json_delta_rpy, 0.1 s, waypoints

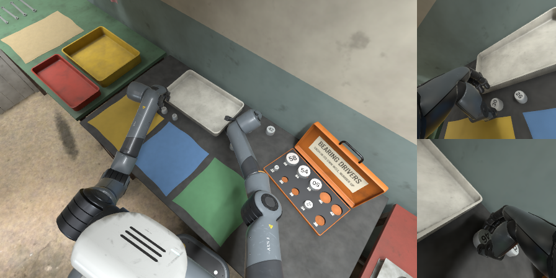R 731 87 32, 1 -1 -100, 99 13 1, 34, tips 17 21 123, 26 71 124, 6 72 124, -13 40 59. L 597 479 67, 1 0 -100, -98 -21 -1, 48, tips 17 -14 124, 26 -79 125, 6 -79 125, -13 -40 67. Base. Camera 133 -75 977, 40 26 -88, 54 -84 0

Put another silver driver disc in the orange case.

{"right": {"position": {"x": 0.2, "y": 0.2, "z": 12.8}, "grip": 0.20, "thumb": {"thumb_x": 2.0, "thumb_y": 22.0, "thumb_z": -5.1}, "index": {"index_x": -0.9, "index_y": -10.9, "index_z": -2.4}, "middle": {"middle_x": 0.0, "middle_y": -10.9, "middle_z": -3.3}, "ring": {"ring_x": 0.0, "ring_y": 0.8, "ring_z": -2.1}}, "left": {"position": {"x": 0.0, "y": 0.4, "z": -0.2}, "rotation": {"roll": 0.0, "pitch": 0.0, "yaw": -0.8}, "thumb": {"thumb_x": -0.3, "thumb_y": 0.3, "thumb_z": 0.0}, "index": {"index_x": 0.1, "index_y": 0.8, "index_z": -0.1}, "middle": {"middle_x": 0.0, "middle_y": 0.8, "middle_z": 0.0}, "ring": {"ring_x": 0.0, "ring_y": 0.0, "ring_z": -0.3}}, "base": {"forward": 0.2, "left": 0.0, "turn_left": -0.1}}
